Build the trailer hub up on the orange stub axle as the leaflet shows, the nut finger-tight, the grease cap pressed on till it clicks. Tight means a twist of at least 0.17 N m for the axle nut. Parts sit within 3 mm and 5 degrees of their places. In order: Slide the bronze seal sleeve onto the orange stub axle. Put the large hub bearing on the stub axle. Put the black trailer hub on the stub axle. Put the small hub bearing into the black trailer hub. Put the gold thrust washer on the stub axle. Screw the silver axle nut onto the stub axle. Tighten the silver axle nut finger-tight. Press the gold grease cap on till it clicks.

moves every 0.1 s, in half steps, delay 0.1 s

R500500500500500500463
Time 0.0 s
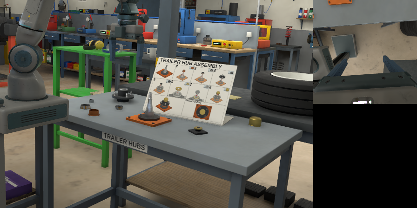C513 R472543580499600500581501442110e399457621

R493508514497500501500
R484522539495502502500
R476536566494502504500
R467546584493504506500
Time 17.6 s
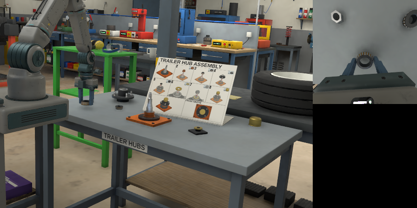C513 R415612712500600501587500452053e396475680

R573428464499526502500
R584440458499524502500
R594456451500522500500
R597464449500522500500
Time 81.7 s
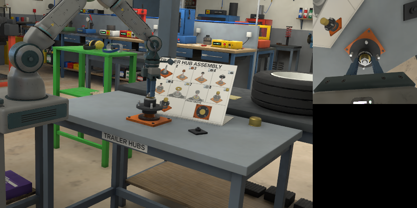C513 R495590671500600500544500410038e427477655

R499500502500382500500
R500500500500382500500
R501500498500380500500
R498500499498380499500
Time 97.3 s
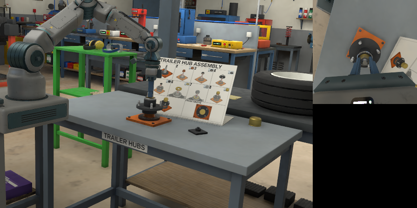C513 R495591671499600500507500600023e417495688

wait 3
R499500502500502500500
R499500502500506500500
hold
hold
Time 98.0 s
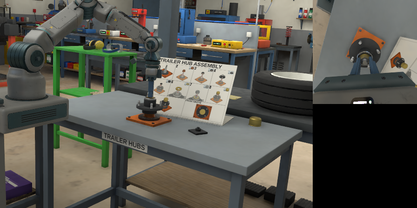C513 R495591671499600500507500600023e417495688

hold
R500500500500502500516
hold
hold
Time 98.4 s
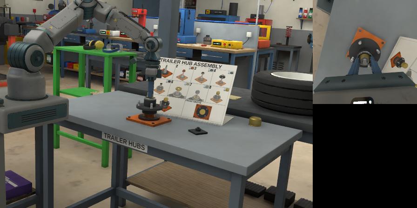C513 R495591671499600500508500600039e417495688

R498500499500502500500
R498492499
R500478500
R500456500500492500500
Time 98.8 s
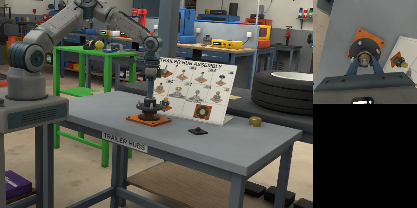C513 R495590671499600500509500600039e417494688

R500436500500476500500
R498424499500462500540
R499426497500458500540
R501446498500442500534
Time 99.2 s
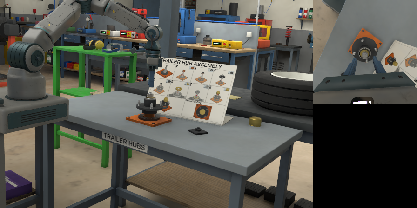C513 R494577671500600500491500600063e414488685

R501474498498414499500
R501494498498392499500
R500500500498384499500
R500500500500382500500
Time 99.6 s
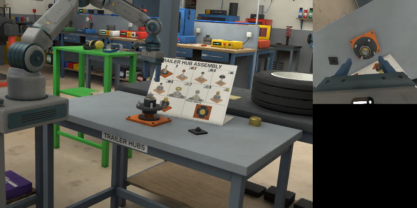C513 R495572671500600499435501576082e412481678

R500500500499382502500
R500500500498382499500
R500500500498382499500
R500500500500382500500
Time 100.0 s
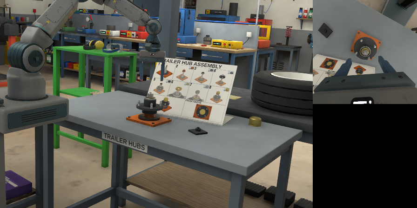C513 R495572671501600499400501503082e414476670

R501500498500382500500
R502500501500382500500
R500500500498382499500
R500498500498408499500
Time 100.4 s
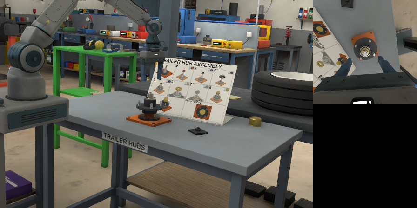C513 R495572671501600500431501428082e416473663

R500500500500452500500
hold
R500500500
hold
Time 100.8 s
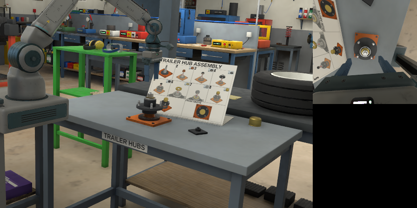C513 R495572671501600500457501410082e417472659

R498498499500500500500
R500500500
R500500500 B500500498
B500500493
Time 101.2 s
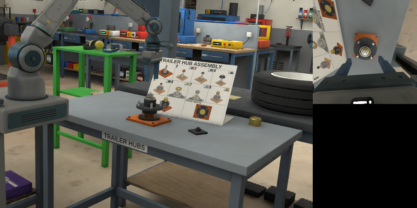C513 R495572671501600500457501410082e417472659

B500500486
B500500477
R501500498 B500500469
B500500461
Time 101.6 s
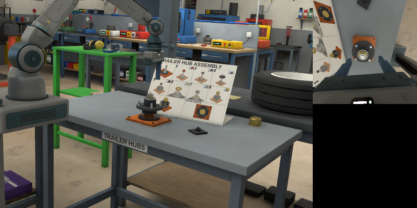C513 R497572666501600500453501412082e419472657

R501500498 B500500455
B500500448
R501500498 B500500442
B500500436
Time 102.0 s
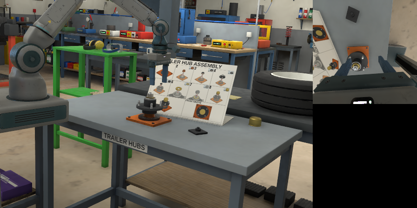C513 R503572647501600500442501419082e424472650

B500500431
B500500426
B500500421
R500500498 B500500417
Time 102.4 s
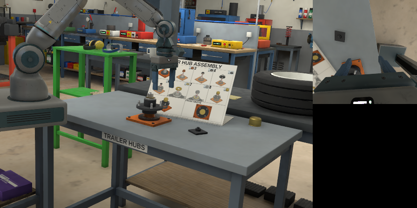C513 R508572619501600500427501432082e430472638

B500500414
B500500412
B500500410
B500500409
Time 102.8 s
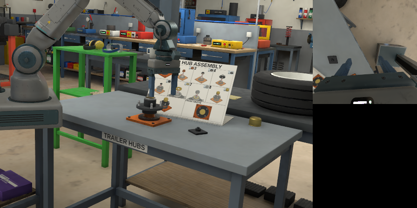C513 R505572584501600500413501451082e435472621

B500500408
B500500409
B500500410
B500500412
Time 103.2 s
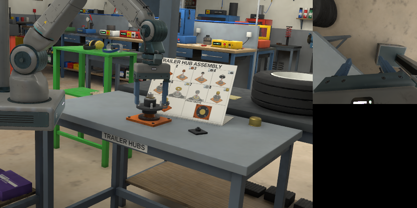C513 R494572549501600500403501474082e435472603

B500500414
B500500417
B499500421
B499500425
